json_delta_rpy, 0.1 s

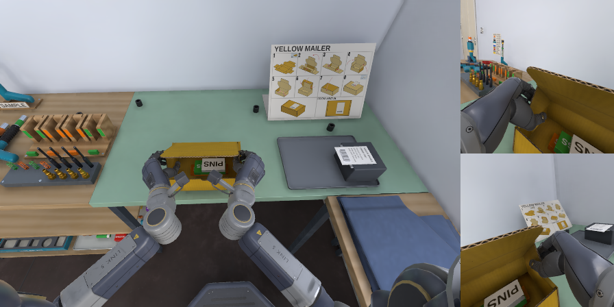R 510 -49 874, 79 26 -55, 52 -77 37, 0, tips 19 40 124, 21 59 128, 4 49 124, -12 48 121, -27 49 109. L 509 166 871, 79 -26 -55, -52 -77 -37, 27, tips 16 -27 124, 20 -73 127, 4 -64 124, -12 -61 121, -28 -65 110. Base. Camera 107 -3 1400, 62 -3 -78, -4 -100 0

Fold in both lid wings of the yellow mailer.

{"right": {"rotation": {"roll": 0.2, "pitch": 0.0, "yaw": 0.0}}, "left": {"grip": 0.73, "thumb": {"thumb_x": -0.5, "thumb_y": 8.6, "thumb_z": 0.1}, "index": {"index_x": -0.7, "index_y": -11.9, "index_z": -1.3}, "middle": {"middle_x": 0.0, "middle_y": -6.8, "middle_z": 0.6}, "ring": {"ring_x": -0.1, "ring_y": -7.5, "ring_z": 0.4}, "little": {"little_x": -0.1, "little_y": -7.6, "little_z": 0.2}}}
